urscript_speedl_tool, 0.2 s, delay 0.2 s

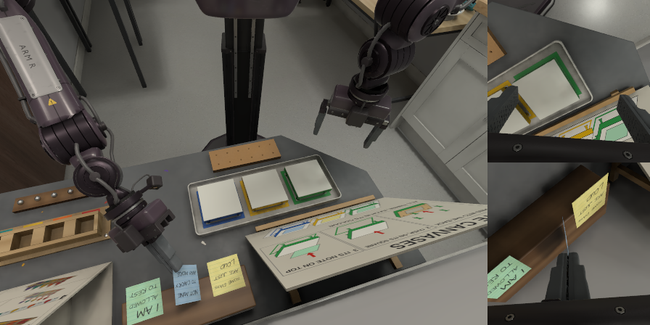R -120 492 100, 58 59 -57, 77 -62 15, 0. L 247 445 385, 0 100 0, 94 0 -33, 110. Base. Camera 1415, 2 83 56, 100 -2 0

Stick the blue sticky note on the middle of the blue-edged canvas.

speedl(in_tool([-0.007, 0.013, -0.008, -0.03, 0.01, -0.01]), a=5) # right
rq_move(255) # right
speedl(in_tool([0.000, 0.000, 0.000, 0.00, 0.00, 0.00]), a=5) # left
rq_move(0) # left
set_base([0.000, 0.000, 0.00])
